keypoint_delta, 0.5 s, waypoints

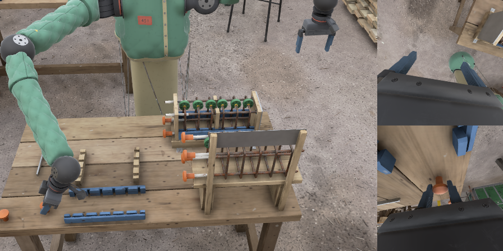R -472 1123 806, -50 87 -4, 7 0 -100, 34. L 505 824 1356, 0 100 0, -99 0 -13, 110. Base. Camera 1154, 1 68 74, 100 -2 0

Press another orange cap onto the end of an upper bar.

R510439530529513467524514536 L500500500 B500500500
